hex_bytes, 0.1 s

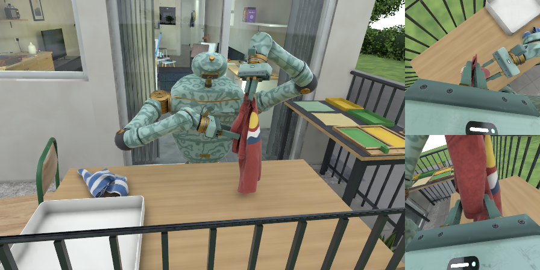R 148 415 900, 96 26 4, 4 0 -100, 48. L 176 256 863, -21 83 -51, -77 18 62, 7. Base. Camera 1461, 2 43 90, 100 -4 0

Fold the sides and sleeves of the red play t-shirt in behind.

800800800800800800903800800800800800800EE8800800800
